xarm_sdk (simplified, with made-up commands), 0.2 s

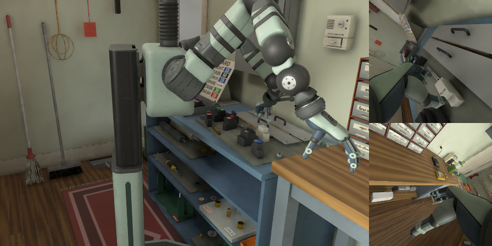R 343 -538 247, 0 0 -100, 77 -64 0, 81, tips 13 -10 103, 18 89 104, 3 90 105, -11 90 102. L 507 153 97, 1 0 -100, 13 -99 0, 39, tips 13 -4 104, 13 -75 105, 5 -37 62, -9 -33 55. Base. Camera -102 -1122 566, 18 93 -33, 98 -18 1
right.set_servo_cartesian([343.0, -538.0, 247.1, -179.9, 0.1, 50.4])
right.set_gripper_position(850)
right.move_thumb(12.5, -10.4, 103.3)
right.move_index(17.7, 89.0, 104.3)
right.move_middle(3.3, 89.6, 105.3)
right.move_ring(-10.5, 89.9, 102.2)
left.set_servo_cartesian([506.7, 153.1, 96.9, -179.8, -0.4, 7.6])
left.set_gripper_position(411)
left.move_thumb(12.6, -4.0, 104.3)
left.move_index(12.8, -74.6, 105.1)
left.move_middle(5.3, -36.5, 62.5)
left.move_ring(-8.6, -33.5, 55.4)
base.move(0.0, 0.0, 0.0)

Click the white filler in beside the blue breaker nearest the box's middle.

right.set_servo_cartesian([342.9, -538.0, 247.1, -179.9, 0.2, 50.4])
left.set_servo_cartesian([506.8, 152.6, 93.8, -179.8, -0.4, 7.5])
left.set_gripper_position(399)
left.move_thumb(12.6, -6.1, 104.3)
left.move_index(12.8, -72.5, 105.1)
left.move_middle(5.3, -36.9, 61.9)
left.move_ring(-8.7, -33.5, 54.8)
base.move(0.0, -0.1, 0.0)
